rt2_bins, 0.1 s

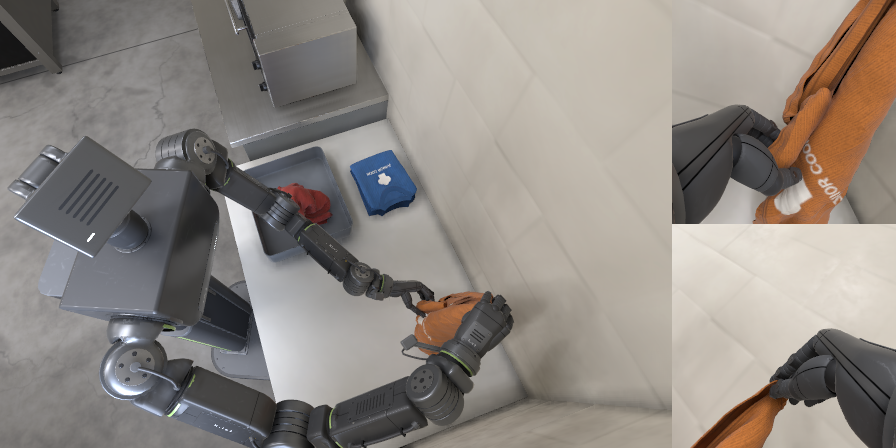R 683 -59 523, 47 61 -64, 39 51 77, 0, tips 12 34 106, 18 43 106, 2 41 106, -11 38 102, -23 40 92. L 628 -24 203, 61 -68 -41, -76 -64 -8, 17, tips 13 -25 104, 18 -55 105, 3 -55 105, -11 -52 102, -24 -53 92. Base. Camera 450 -215 1208, -7 39 -92, 100 6 -5

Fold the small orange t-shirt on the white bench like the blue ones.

0 128 128 128 128 128 128 255 128 128 128 128 128 128 128 128 128 128 128 128 128 128 128 128 128 128 128 128 128 198 128 127 129 128 128 128 128 129 128 128 128 128 128 128 128 128 128 128
